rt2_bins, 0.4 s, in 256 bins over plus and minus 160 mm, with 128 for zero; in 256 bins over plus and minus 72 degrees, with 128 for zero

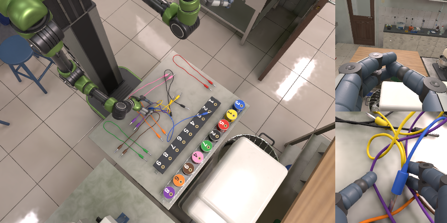R 458 -37 22, 54 55 -63, 80 -57 19, 38, tips 0 -29 146, 12 26 147, -12 26 147. L 645 150 829, 98 1 -18, 1 -100 0, 0, tips 0 2 142, 12 -1 144, -12 -1 144. Base. Camera 856 -362 1369, -21 26 -94, 76 65 1

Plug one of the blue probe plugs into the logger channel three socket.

0 130 126 133 127 135 124 176 128 129 128 128 128 128 128 128 128 132 133 83 130 133 133 176 128 160 138 128 99 135 128 99 135 128 128 128
